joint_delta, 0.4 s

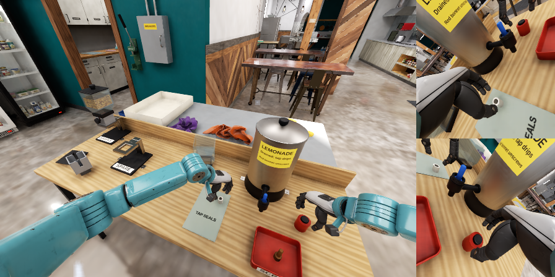R joints 89 57 -114 107 43 -36 56, 502 -249 878, 0 0 -100, 94 35 0, 60, tips 16 9 124, 23 84 125, 6 85 126. L joints 53 24 -60 88 43 -60 13, 536 55 866, 0 0 -100, -77 64 0, 36, tips 16 -21 124, 24 -72 125, 7 -72 125. Torso joints 337. Base. Camera 144 19 1409, 80 18 -58, 22 -98 0

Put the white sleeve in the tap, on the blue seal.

R500500500500500500500501i500500500m500500500 L493498498490494512496499t500500500i500500500m500499499 B500500500
